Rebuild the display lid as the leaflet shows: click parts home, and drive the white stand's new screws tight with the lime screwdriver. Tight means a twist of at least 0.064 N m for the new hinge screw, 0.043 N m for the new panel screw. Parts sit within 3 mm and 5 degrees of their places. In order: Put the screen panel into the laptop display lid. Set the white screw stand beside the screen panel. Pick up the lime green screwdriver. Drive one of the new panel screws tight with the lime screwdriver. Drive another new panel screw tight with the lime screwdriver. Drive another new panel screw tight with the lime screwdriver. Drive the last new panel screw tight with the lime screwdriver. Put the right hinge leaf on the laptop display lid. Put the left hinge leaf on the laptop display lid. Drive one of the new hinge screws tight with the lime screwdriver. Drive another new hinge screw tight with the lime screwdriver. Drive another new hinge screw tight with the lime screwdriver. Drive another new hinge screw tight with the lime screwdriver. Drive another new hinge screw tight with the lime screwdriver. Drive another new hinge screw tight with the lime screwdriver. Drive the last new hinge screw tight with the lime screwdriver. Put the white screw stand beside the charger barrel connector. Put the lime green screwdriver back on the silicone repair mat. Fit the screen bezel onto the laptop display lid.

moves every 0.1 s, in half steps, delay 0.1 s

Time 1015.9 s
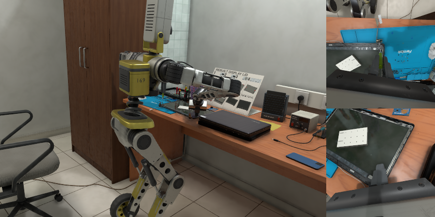C517 R560640683507578563599502487000e589573589 L504617729498600502431497573010e434561743

L500500500503380499500
L500500500503380497500
L502500501503380497500
L502500501503380499500
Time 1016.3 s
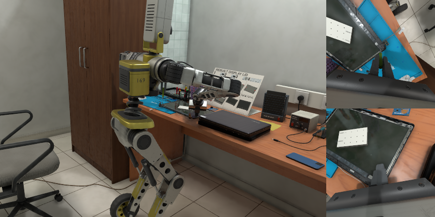C517 R560640683507578563599502487000e589573589 L504617729498600502400499492010e434561743

L502502501503378499500
L502502501503378499500
L502502501503388499500
L500504500501430498500
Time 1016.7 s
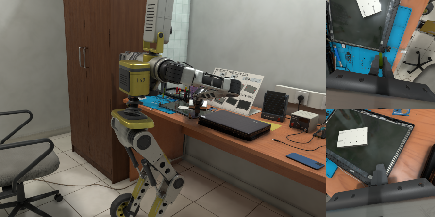C517 R560640683507578563599502487000e589573589 L504617729498600502443500418010e435562743

L499508502
L499506502500496500500
L500506500500508500500
L500506500499550502500
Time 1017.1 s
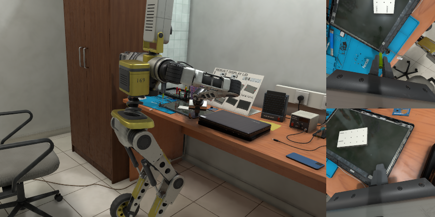C517 R560640683507578563599502487000e589573589 L504617729498600502450500413010e434562743

L500506500497596501500
L500506500497618503500
L498506499497622501500
L498506499497622501500
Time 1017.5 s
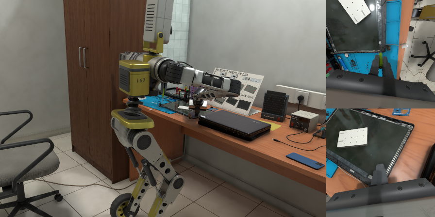C517 R560640683507578563599502487000e589573589 L504617729498600501404498473010e434562743

L497506501497622501500e500492500
L499506502499624502500
L499506502497624501500
L499506502497622501500
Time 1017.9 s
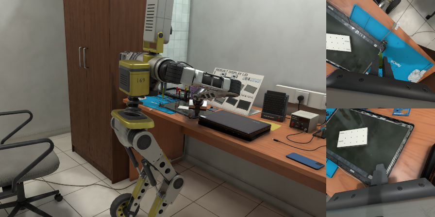C517 R560640683507578563599502487000e589573589 L504617729498600501419498559010e434561743

L499506502497622501500
L499506502497624501500
L501506503497624501500
L501506503497622501500
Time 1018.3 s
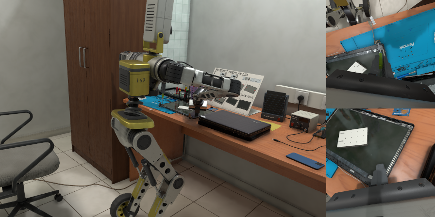C517 R560640683507578563599502487000e589573589 L503617729498600501496499600010e434561743

L501506503497622501500
L501506503497624501500
L499506502497624501500
L499506502497622501500
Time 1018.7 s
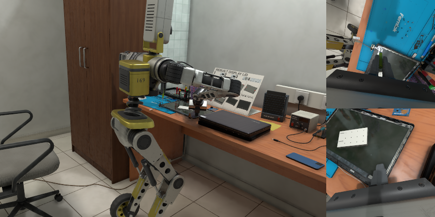C517 R560640683507578563599502487000e589573589 L504617729498600501576500565010e434561743

L502506501497622503500
L502506501497622503500
L502506501497622501500
L500506500497622501500
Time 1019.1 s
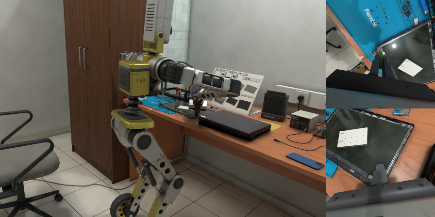C517 R560640683507578563599502487000e589573589 L504617729498600501598502482010e434561743

L500506500497622501500
L502506501497622503500e503496503
L502506501499622504500
L502506501497622501500
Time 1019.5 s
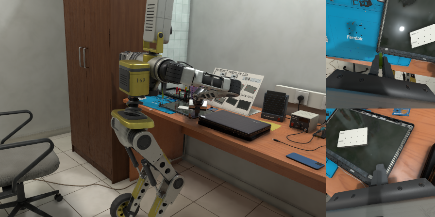C517 R560640683507578563599502487000e589573589 L504617729498600502547502412010e435561743

L500506500497614501500
L500506500497574501500
hold
hold
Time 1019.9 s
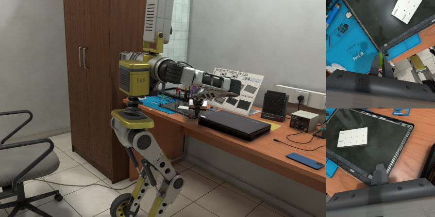C517 R560640683507578563599502487000e589573589 L504618729498600501494501400010e434561743

hold
L502500501500490500500
L502494501500474500500
L500492500503446499500
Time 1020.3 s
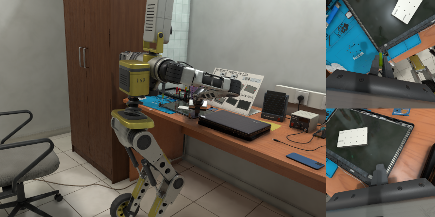C517 R560640683507578562599502487000e589573589 L504617729498600501502501400010e435561743

L499492502503418499500
L499492502503396499500
L501492503503384499500
L500494500503382497500
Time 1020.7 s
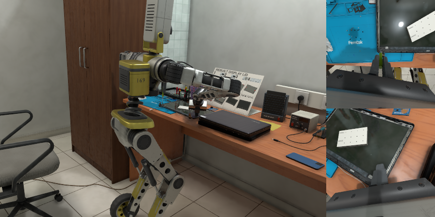C517 R560640683507578562599502487000e589573589 L504615729498600502568503427010e435561743

L500494500503380497500
L500496500501380496500
L500500500501380498500
L500500500503380499500
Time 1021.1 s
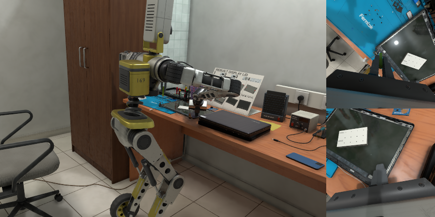C517 R560640683507578562599502487000e589573589 L504614729498600501600502507010e434561743

L500500500503378499500
L500500500503378497500
L500500500503380497500
L500502500503380499500
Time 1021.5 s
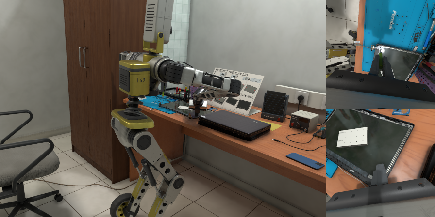C517 R560640683507578562599502487000e589573589 L504614729498600502556499583010e434561743

L500502500503380499500
L501500498503380499500
L501500498503380497500e499492502
L500500500503378497500
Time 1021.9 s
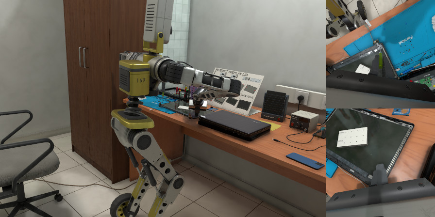C517 R560640683507578562599502487000e589573589 L504614729498600502471498596010e434561743

L502500501503378497500
L502502501501380498500
L502500501501380498500
L500500500503380499500
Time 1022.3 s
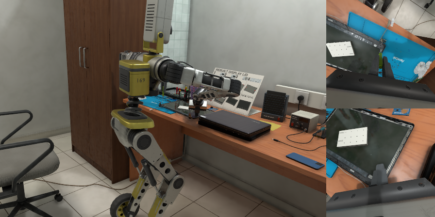C517 R560640683507578562599502487000e589573589 L504614729498600501407498536010e434560743

L502500501503380499500
L502500501503380499500
L502500501503378499500
L502502501503378499500
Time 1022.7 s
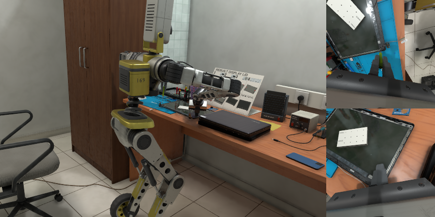C517 R560640683507578562599502487000e589573589 L504614729498600502414499449010e435561743

L501502503503388499500
L499500502501430498500
L500500500500474500500
L500500500500496500500
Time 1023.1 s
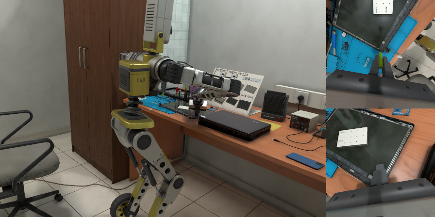C517 R560640683507578562599502487000e589573589 L504614729498600502452500412010e435561743

hold
hold
L500500500500500500500
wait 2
L500508500
L500516500500498500500
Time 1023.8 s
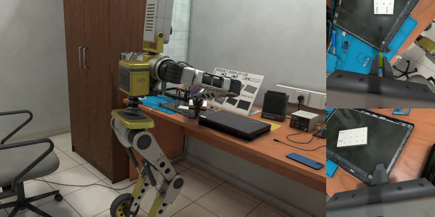C517 R560640683507578562599502487000e589573589 L504614729498600502452501412010e435561743

L500516500
L500512500
L500508500
L500506500
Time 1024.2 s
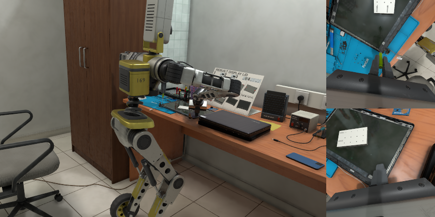C517 R560640683507578563599502487000e589573589 L504617729498600502453501412010e434562743

L500506500
L500508500500508500500
L500508500497550501500
L500506500497596501500
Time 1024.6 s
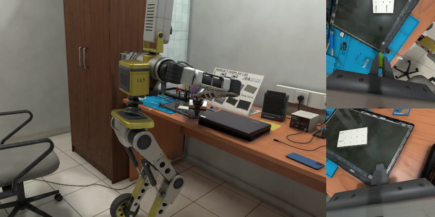C517 R560640683507578563599502487000e589573589 L504617729498600502441500420010e434562743

L500506500497618501500
L498506499497622503500
L498506499497622503500
L500506500497622503500
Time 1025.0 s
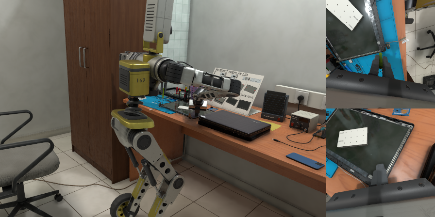C517 R560640683507578563599502487000e589573589 L504617729498600502400498495010e434562743

L500506500497622501500
L500506500497622501500
L498506499497622503500e499492502
L499506502497622503500
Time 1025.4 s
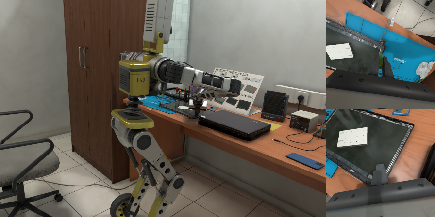C517 R560640683507578563599502487000e589573589 L504618729498600502434497575010e434561743

L499506502495622502500
L499506502497622503500
L499506502497622503500
L499506502497622503500
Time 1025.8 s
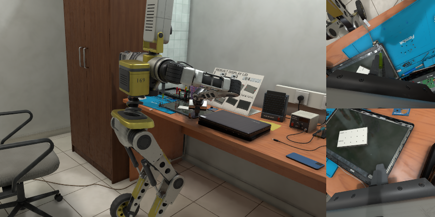C517 R560640683507578563599502487000e589573589 L503617729498600502518498598010e434561743

L499506502497622503500
L499506502497622503500
L499506502497622503500
L501506503497622503500
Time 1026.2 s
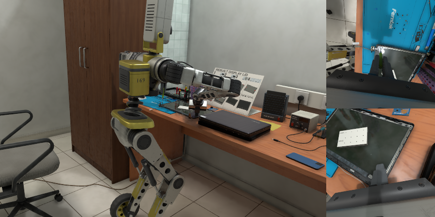C517 R560640683507578563599502487000e589573589 L503618729498600502588501547010e434561743

L501506503497622503500
L502506501497622503500
L502506501497622503500
L502506501497622503500
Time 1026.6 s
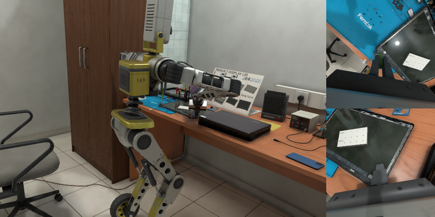C517 R560640683507578563599502487000e589573589 L504618729498600502592503460010e434561743

L502506501497622503500
L502506501497622501500
L500506500497622501500
L500506500497614503500
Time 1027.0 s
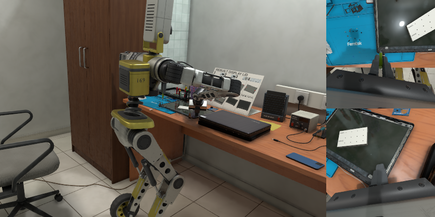C517 R560640683507578563599502487000e589573589 L504618729498600502526502404010e434561743

L502506501497572501500
hold
L502506501500506500500
hold
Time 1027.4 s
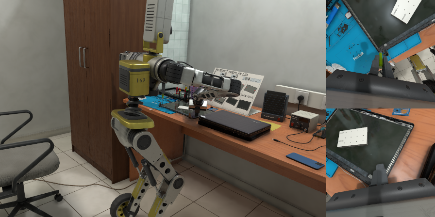C517 R560640683507578563599502487000e589573589 L504618729498600502495502400010e434562743

hold
hold
L500500500500488500500
L500496500500472500500
L499496502501446498500
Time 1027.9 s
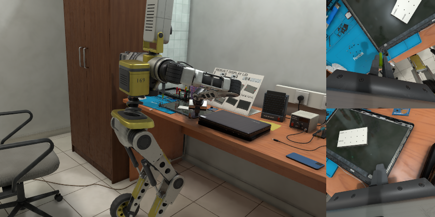C517 R560640683507578562599502487000e589573589 L504617729498600502500502400010e435562743

L501498503501418498500
L501500503501398498500e499492502
L501500503503386497500
L499498502503380497500
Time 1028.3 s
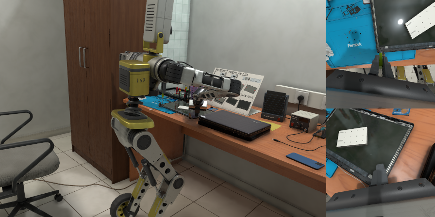C517 R560640683507578562599502487000e589573589 L504617729498600501560502420010e434561743

L498500499503380499500
L500500500503380499500
L500500500503380497500
L500502500503380497500
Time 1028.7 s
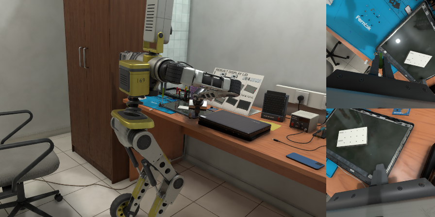C517 R560640683507578562599502487000e589573589 L504617729498600502600502497010e434561743

L500502500503380499500
L500502500501378498500
L500502500501386496500
L500504500503430499500
